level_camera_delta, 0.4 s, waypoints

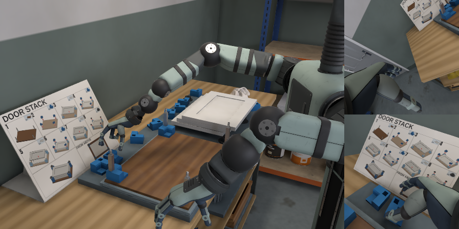R -201 621 1111, -21 86 -46, -91 -1 41, 66, tips 12 0 104, 20 79 105, 5 79 105, -9 34 56. L 40 497 579, 0 100 0, 100 0 -5, 81, tips 13 10 103, 18 -89 104, 3 -89 105, -11 -90 102. Base. Camera 716, 1 41 91, 100 -3 0

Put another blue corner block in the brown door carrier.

R500545500500500500501t500500500i500500500m500500500r500500500 L500500500 B500500500
